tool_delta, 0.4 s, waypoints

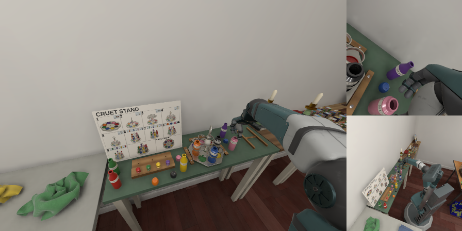R 358 452 486, 13 98 -14, 5 13 99, 43, tips 15 18 124, 24 76 125, 6 76 125. Base. Camera 571, 0 55 83, 100 0 0

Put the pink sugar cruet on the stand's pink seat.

R506506542500500500501t500500500i500500500m500500500 B500500500
